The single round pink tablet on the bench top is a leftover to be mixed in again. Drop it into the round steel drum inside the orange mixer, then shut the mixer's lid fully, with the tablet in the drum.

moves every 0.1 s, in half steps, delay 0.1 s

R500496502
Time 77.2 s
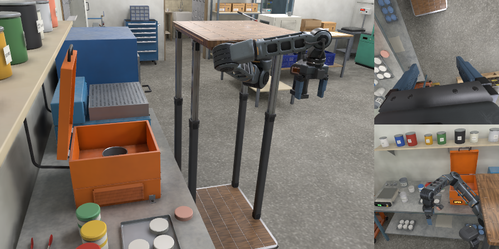C525 R629606553500600500597500525094e543570569

R490502500
R477512495500502500500
R456526487500506500500
R433538478500508500500
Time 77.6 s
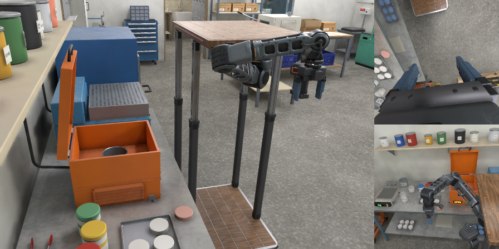C525 R625608552500600500597500524094e541572570

R418548472500508500500
R411552469500508500500e433546537
R409554468500510502500e436536544
R405554468500510502500e437514556
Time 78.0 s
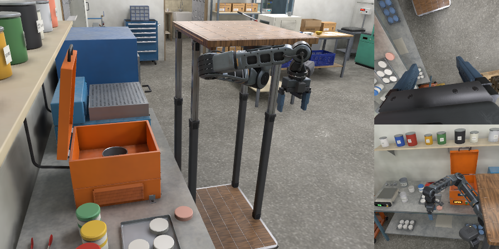C525 R608619545501600501598499518094e529581575

R405554468500510500500e443516555
R405552468498510500500e449532548
R407554468498510502500e454544541
R407554468500510502500e462542537
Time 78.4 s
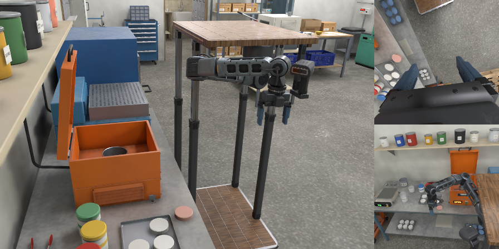C525 R588631538501600500599499511094e516586586

R407552468500510502500e466540536
R405552468500508500500e468540536
R407552468500508500500e473538533
R407552468500510502500e478536528
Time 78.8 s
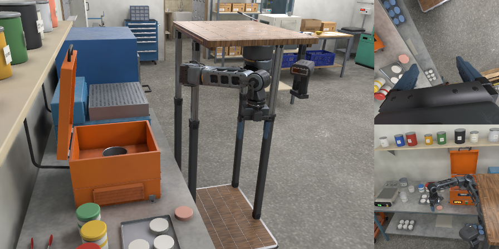C525 R568643530501600501600499505094e509595594

R407550468498510502500e480536526
R405550468498510502500e486534519
R405550468500510502500e488530518
R405548468500510500500e494528509
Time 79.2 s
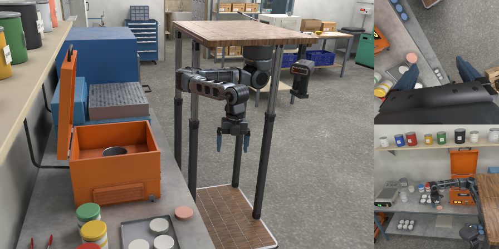C525 R548655523500600500600500497094e504603600

R405548468500510500500e495528505
R407550468500510502500e498532500
R412554469498510502500e501528494
R416566470498510502500
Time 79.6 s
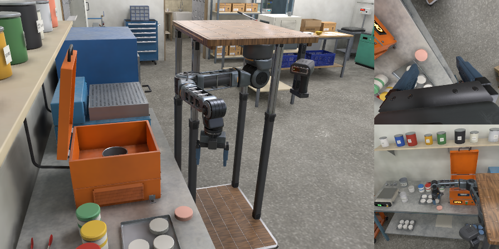C525 R528666515500600501600500490094e503609601

R424570472500510502500e511554486
R432580475500510502500e514556483
R443590480500510502500e516552483
R452598484498508502500e516556483
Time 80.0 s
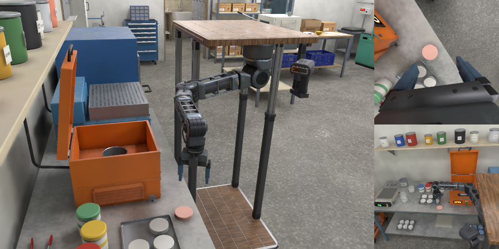C525 R512683509500600501598500483094e505619598

R464596486498508502500e518550481
R475596493500510500500
R487580495500508502500
R495558497498504502500
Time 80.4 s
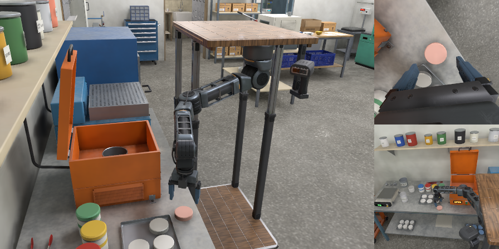C525 R504703506501600501597500476094e509630595

R498530498498502502500
hold
hold
hold
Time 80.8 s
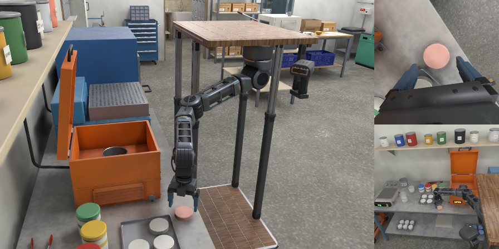C525 R503710506500600500597500475094e511635594

hold
R502496502
hold
R503494505
R503492505
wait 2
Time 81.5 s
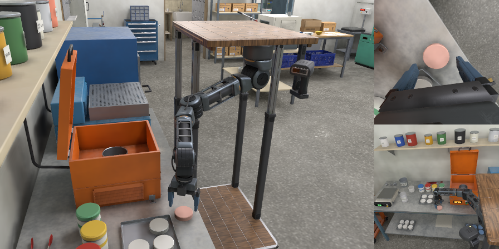C525 R504709506500600500597500475094e511635594

hold
R501506504
R502518509
R502532509
R503540507e508520500
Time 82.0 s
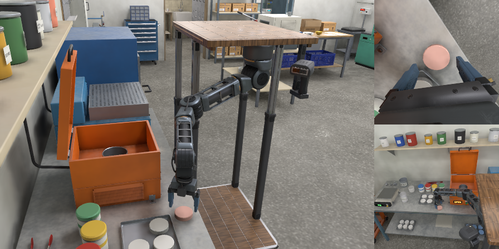C525 R504711506500600500597500475094e511636595

R501538504e509514494
R501526504
R502512502
hold
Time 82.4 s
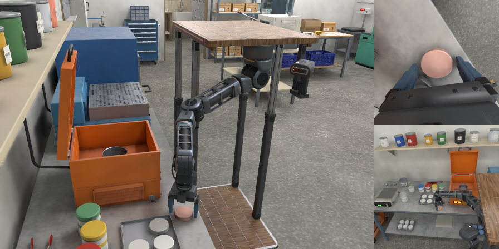C525 R504719507500600500597500475094e512639594

hold
R502494502500500500494
hold
hold
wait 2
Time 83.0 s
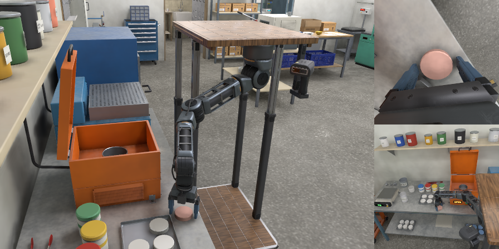C525 R504720507500600500597500475094e513640594

R500496502500500500494
hold
R502496502500500500494
hold
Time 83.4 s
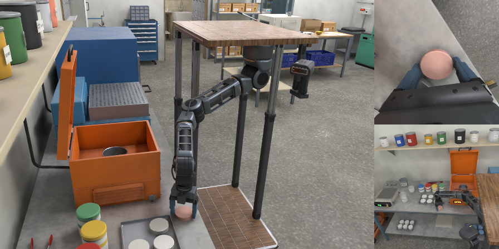C525 R504720507500600500597500475082e513640594

R502496502500500500494
hold
hold
hold
R502496502498500500494
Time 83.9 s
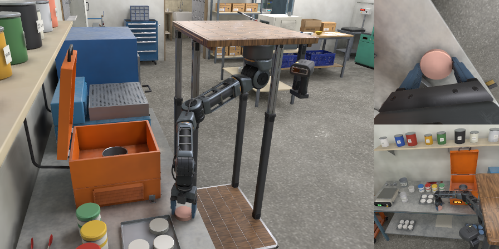C525 R504720507500600500597500475074e513640594

hold
hold
hold
R502480502
R500460500
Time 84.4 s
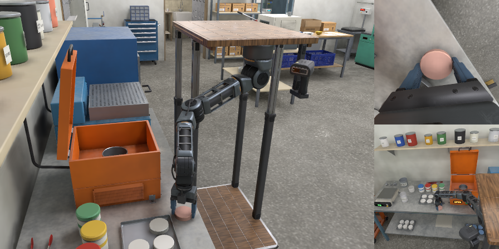C525 R504720507500600500597500475074e513640594

R500430500
R502408500
R500392502500498500500e480444508
R500386502500494500500e481434504
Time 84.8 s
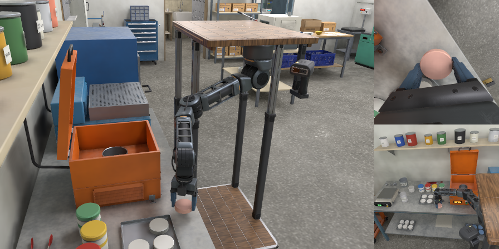C525 R504708507500600499597500475074e510634596

R502384502500492500500
R502384502500492500500
R497384505500492498500
R488386510500492498500e492442507
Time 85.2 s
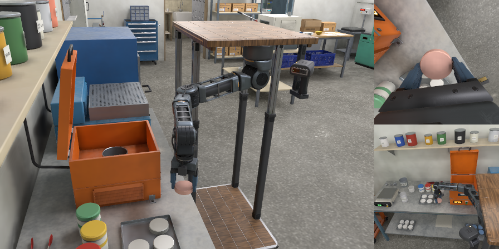C525 R504685507500600499598500480074e506622597

R473396523500492500500
R456404534500492500500
R439424546500492500500
R425436554500492500500e481462543
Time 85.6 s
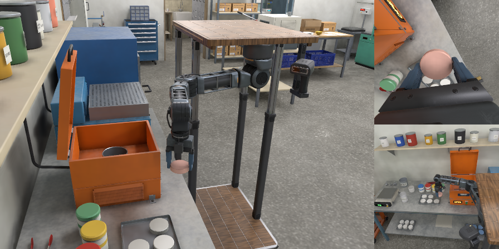C525 R498663511500600499599500486074e503611601

R416454560500492500500e481470549
R413466563500490500500e482480545
R413476565500490500500e483490541
R412482567500492500500e485492540
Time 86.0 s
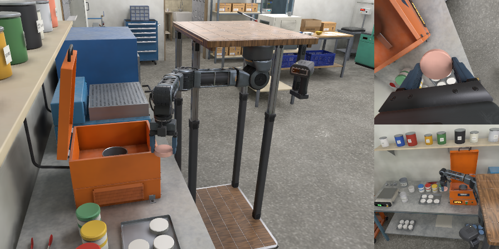C525 R481654523500600499600500493074e499605610

R410494567500492500500e488496536
R410496567500492500500
R413498565500490500500
R412504567500490500500
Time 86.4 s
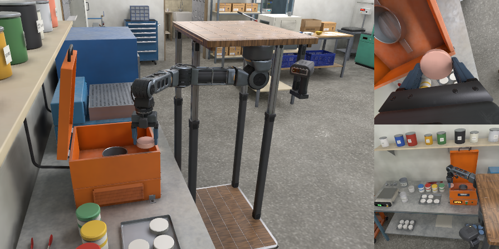C525 R462652536501600499600499499074e497604618

R410508567500490502500
R410510567500492502500
R413518563500492500500e504502493
R418528560500490500500
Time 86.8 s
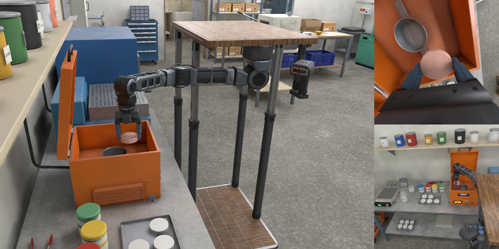C525 R442654550501600499600500506074e496605621

R429540556502490502500
R443552547502492502500
R466548527
R485538513500496502500
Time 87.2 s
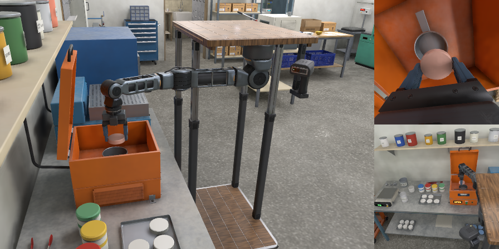C525 R428661560501600499599499512074e497608616

R497520503
hold
R502496500
hold
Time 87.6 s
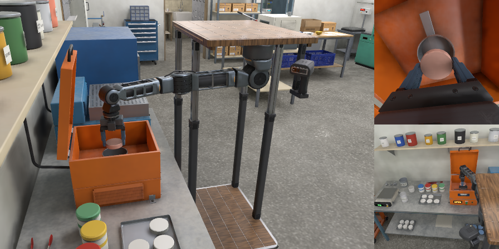C525 R424669562500600499599500515074e498611614

hold
R501504506
R498516510
R498532512
R500542508
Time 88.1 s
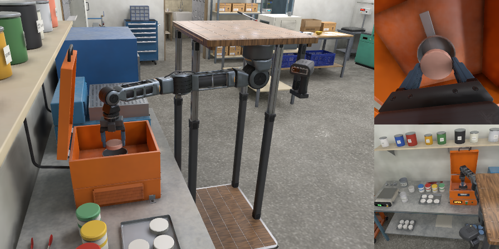C525 R423671563500600499599500515074e498612614

R501546506
R501544504
R502536502
R502526502500500500510
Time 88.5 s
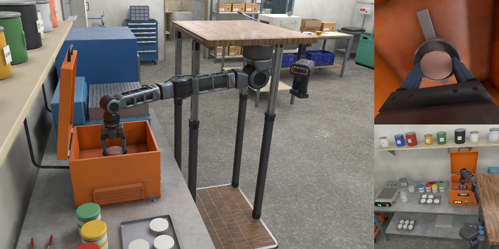C525 R423681563500600499599500515074e498618614

R502512502502500500506
hold
R502494502500500500500
hold
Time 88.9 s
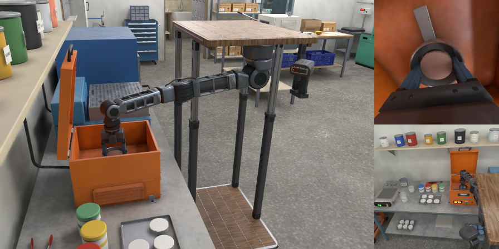C525 R423685563500600500599500514074e499620611

hold
hold
hold
R500478502
R500456502
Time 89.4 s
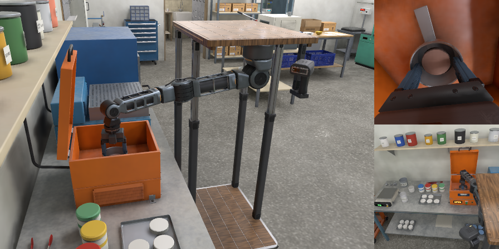C525 R423685564500600500599500514079e500620611

R498422500
R498400502497500505494
R498388502494498511500
R494384507490498516500
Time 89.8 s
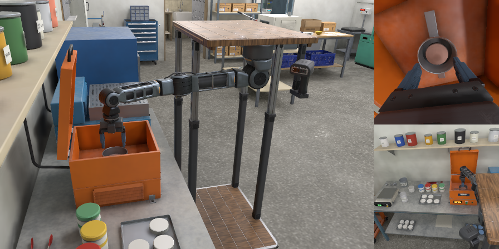C525 R423669563498600499599502515080e498614615

R493380503487498522500e484434585
R493380505486496526500e489430581
R492380507486496528494e496442577
R491380504484494529500e498448567
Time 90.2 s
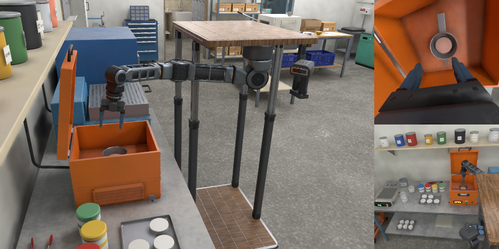C525 R422645564482598491597520516069e494601632

R491378504483494531494
R491378504485494532500
R489376504485494532494
R487376503485494534500e511452543
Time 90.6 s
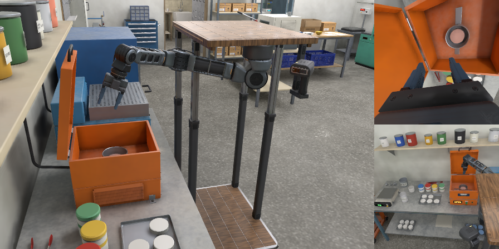C525 R420620564461590479589543517057e494591645

R483378503485492534494e513454537
R479378502487492534500e513458527
R472380498487492532494e512464513
R466380495487492534500e506480501
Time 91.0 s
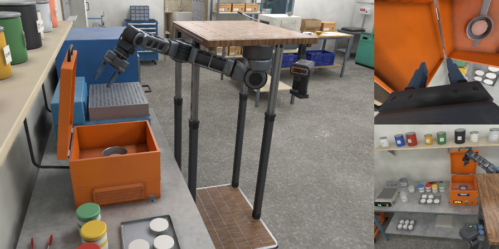C525 R415595564442575468575564516045e496582652

R460382494489492534494e502494490
R457386493489492534500e500498482
R451392490489492532497e499502467
R449406489489492530500
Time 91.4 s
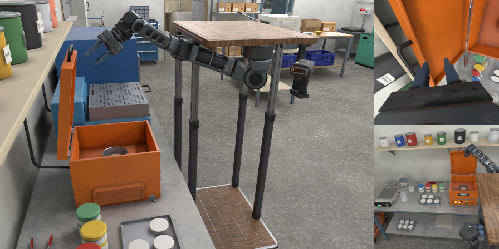C525 R407571562429556458556582513034e497578650

R459430491493494525500
R472452496496496518500
R486474499
hold
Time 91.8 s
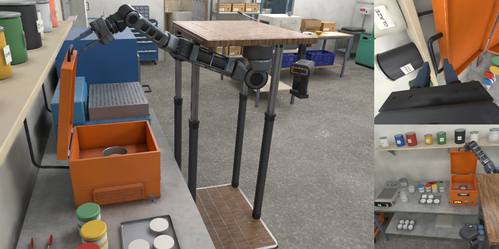C525 R399558560423544453543589512034e498577644

R501496504498500502500
hold
R501496504
R502496500
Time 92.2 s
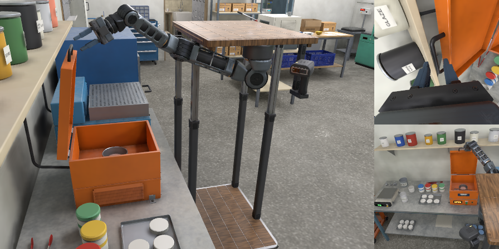C525 R398557559423542453542590511034e498578644

R493498494
R482502488
R471510482
R466516478
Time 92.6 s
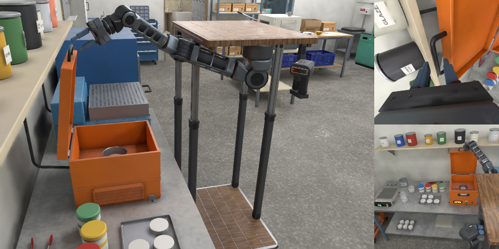C525 R395558557423542453542590511034e498577640

R469516481
R476512487
R489504496
hold
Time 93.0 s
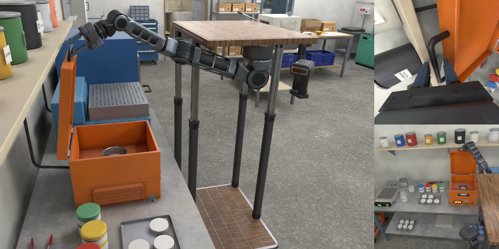C525 R389562553423542453542590511034e499578628

hold
R501496504500500500495
hold
hold
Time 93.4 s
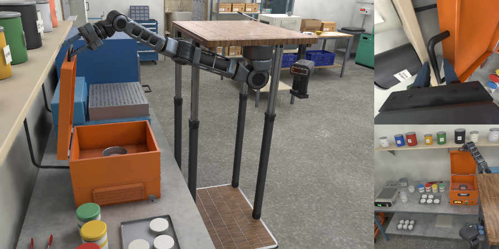C525 R389562553423542453542590511034e500578627

hold
hold
R503496505500500500495
hold
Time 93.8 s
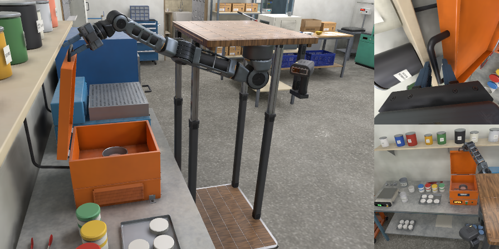C525 R389562553422542453542590511025e500578627

R503496505500500500495
hold
R501494504500500500495
hold
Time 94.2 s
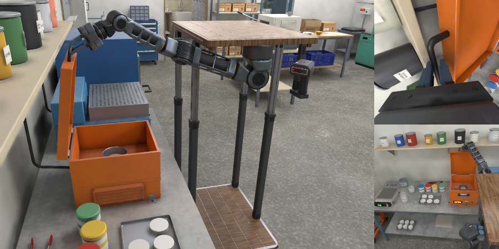C525 R389562553423542453542590511015e500578627

R503496503500500500496
R503496503
R502496502500500500496
hold
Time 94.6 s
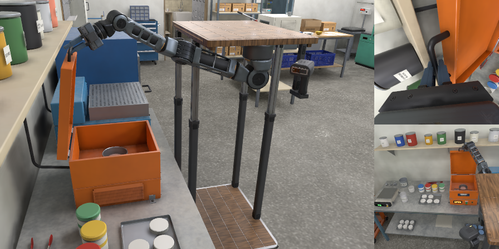C525 R389562553422542453542590511013e500578627

hold
R517498508501500496500
R536502512504500493500
R563508520507500485500e491498563
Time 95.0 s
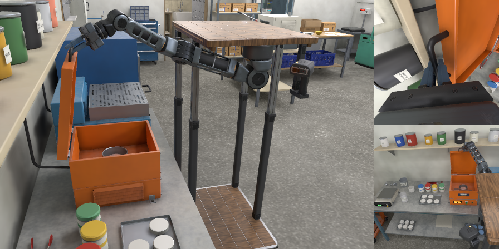C525 R389562553423543454543589510012e499578628

R586516526510502480500e493494572
R600526531513504476500e497494573
R606534533514504474497e494508558
R604542532514504472500e493520543
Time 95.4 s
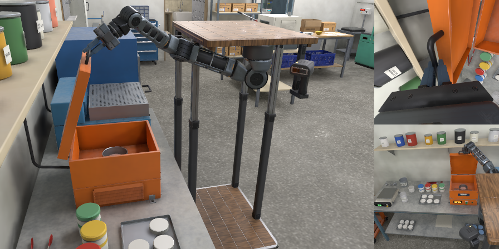C525 R408567558429557458557581514012e497578643

R602548532514504472500e494522538
R598554529514502474500e498514540
R596560529514502474500
R592564528512502474500e499514535
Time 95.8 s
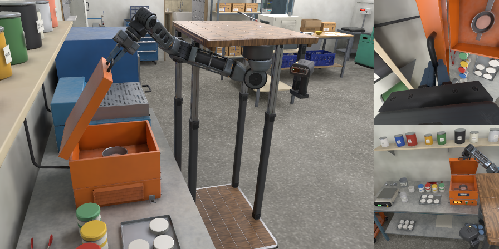C525 R429578564440572465571568519011e496582653

R588570527514502474500e502510537
R582576526513504476500e500514529
R579580523513502476500e497524524
R575584522511502476500e495534522
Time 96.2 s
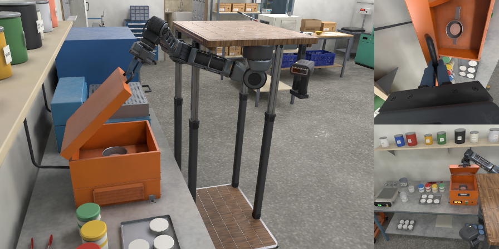C525 R447594569452584473581554522012e496585661

R569588521511502478497e494540517
R563592520510502480500e494542511
R558594516510502482500e494548511
R552598515510502482500e497536514
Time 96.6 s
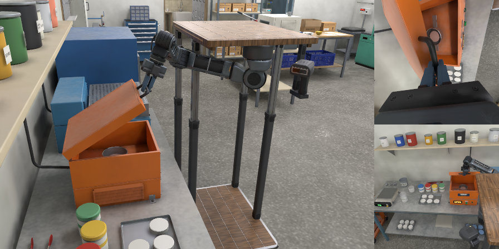C525 R462613573464591481589540524012e495593666

R546602514512502482500e498532510
R540604513510502482500e497542505
R535604509510502482500e496554501
R527602508510502484500e497552497
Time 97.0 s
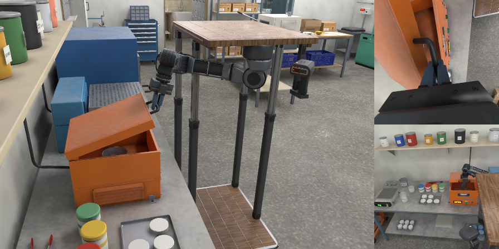C525 R471634576476596488593526526012e495601669

R519598506509502486500
R512582502506502489500
R506566501506502493500
R502548500503502495500
